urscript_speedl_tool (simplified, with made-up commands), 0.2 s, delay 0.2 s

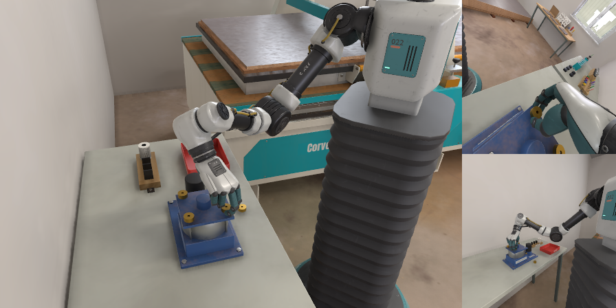R -17 607 717, 0 100 0, 67 0 -75, 17, tips 15 30 124, 24 63 125, 7 62 125, -10 43 56, -22 42 51. Base. Camera 754, 0 53 85, 100 1 0

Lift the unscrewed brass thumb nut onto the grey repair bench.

speedl(in_tool([0.001, 0.001, -0.003, 0.00, 0.00, 0.00]), a=5)
rq_move(249)
set_thumb([0.000, 0.000, 0.000])
set_index([0.000, 0.000, 0.000])
set_middle([0.000, 0.000, 0.000])
set_ring([0.000, 0.000, 0.000])
set_little([0.000, 0.000, 0.000])
set_base([0.000, 0.000, 0.00])
